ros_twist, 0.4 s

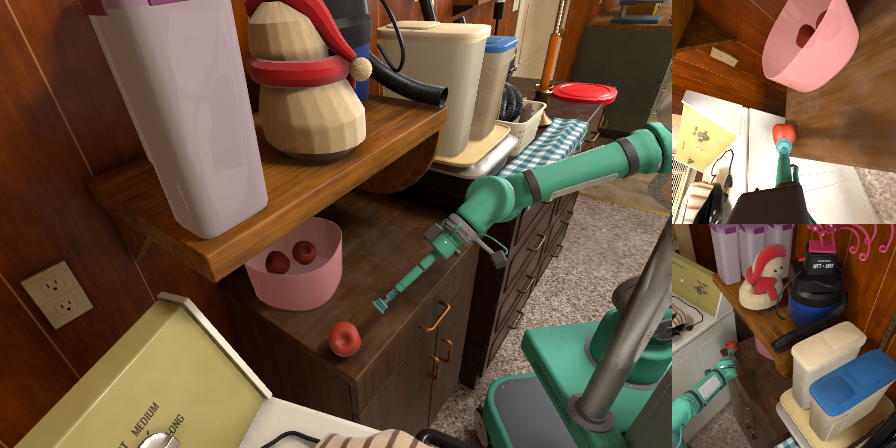R 48 613 87, -25 78 -57, 63 -31 -71, 40. Camera -486 692 668, 82 -2 -57, -8 -99 -8

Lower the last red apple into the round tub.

twist: {linear: {x: -0.023, y: 0.074, z: -0.055}, angular: {x: 0.00, y: 0.00, z: 0.00}}
gripper: {position: 0.000}
